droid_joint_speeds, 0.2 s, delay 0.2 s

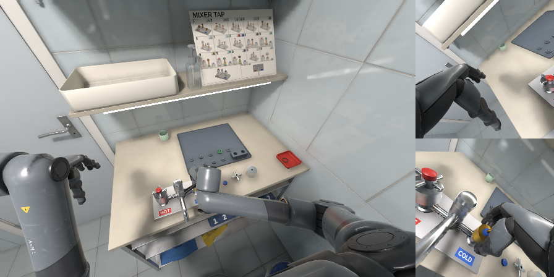R joints 20 40 -57 120 4 -76 65, 481 -69 81, 0 -1 -100, 99 10 0, 50, tips 17 13 124, 27 80 125, 6 80 125, -13 40 65. L joints 11 8 2 138 7 -112 7, 467 266 272, 0 0 -100, -100 0 0, 96, tips 17 13 122, 29 -106 123, 6 -107 125, -18 -107 121. Torso joints 761. Base. Camera 130 -23 682, 71 -19 -68, -26 -96 0

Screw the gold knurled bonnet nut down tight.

[0.79, 0.60, -0.42, -0.12, 1.91, 1.03, -2.16, 0.48, 0.000, 0.000, 0.000, 0.000, 0.000, 0.000, 0.000, 0.000, 0.000, 0.000, 0.000, 0.000, 0.00, 0.00, 0.01, 0.00, 0.01, 0.00, -0.01, 0.00, 0.000, 0.000, 0.000, 0.000, 0.000, 0.000, 0.000, 0.000, 0.000, 0.000, 0.000, 0.000, 0.000, 0.000, 0.000, 0.00]
